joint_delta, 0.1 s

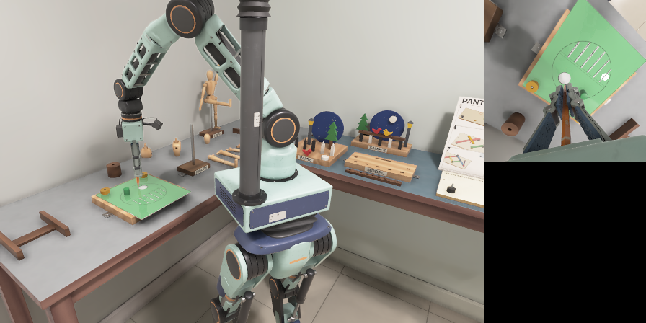R joints -82 34 -41 108 30 47 123, 335 358 980, 2 2 -100, -99 14 -1, 7. Torso joints 410. Base. Camera -697 452 1438, 83 -40 -40, -43 -90 1

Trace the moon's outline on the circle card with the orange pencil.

R518492528501483496417493 B500500500
